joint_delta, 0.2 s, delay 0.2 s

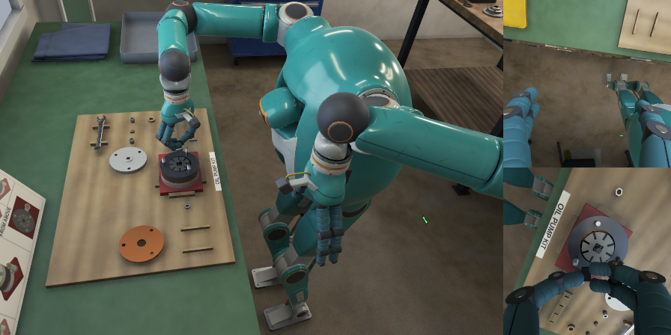R joints 94 40 -68 105 90 -94 57, 411 -32 118, 0 0 -100, 89 46 0, 6, tips 0 -13 130, 12 10 131, -12 10 131. L joints 95 128 -61 134 -57 96 -59, 233 398 265, 1 0 -100, 0 -100 0, 126, tips 0 75 145, 12 -74 147, -12 -74 147. Torso joints 471. Base. Camera 498 779 822, -25 -67 -69, -96 28 7

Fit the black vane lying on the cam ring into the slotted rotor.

R560346476377496503680494t500503498i500496498m500496498 L501501502501501501500500 B500500500
